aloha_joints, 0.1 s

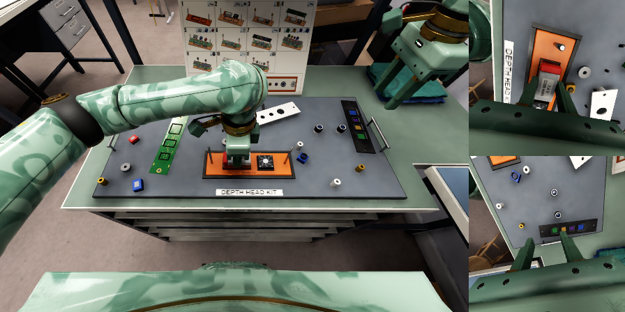R joints 125 61 -105 102 -114 113 -87, 495 -335 188, 1 1 -100, 100 0 1, 49. L joints 83 12 -80 104 118 -126 44, 419 -7 54, 0 1 -100, 100 0 0, 34. Torso joints 254. Base. Head 0 58. Camera 171 0 453, 53 0 -85, 0 -100 0
[1.445, 0.203, -1.388, 1.819, 2.060, -2.196, 0.764, 0.31, 2.180, 1.065, -1.835, 1.785, -1.998, 1.968, -1.520, 0.44, 0.254, 0.000, 0.000, 0.000, 0.000, 1.013]

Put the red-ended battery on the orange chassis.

[1.439, 0.203, -1.391, 1.822, 2.052, -2.193, 0.767, 0.22, 2.179, 1.065, -1.835, 1.785, -1.998, 1.968, -1.520, 0.44, 0.254, 0.000, 0.000, 0.000, -0.002, 1.010]
